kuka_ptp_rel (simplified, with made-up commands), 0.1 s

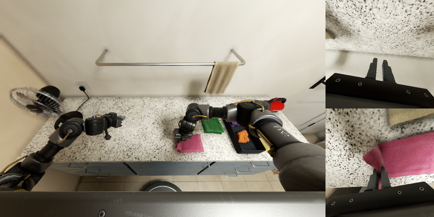R joints 66 21 -101 94 -65 -21 -24, 443 -113 325, -1 12 -99, 5 -99 -12, 9. L joints 17 44 -26 120 -48 -49 78, 535 265 462, 70 -24 -68, 33 95 0, 16. Torso joints 936. Base. Head 0 50. Camera 127 0 1040, 64 0 -77, 0 -100 0

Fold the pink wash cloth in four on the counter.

R: PTP_REL {A1 0.03, A2 2.66, A3 0.67, A4 1.43, A5 1.26, A6 1.14, A7 -1.83}
R: GRIP(5.5)
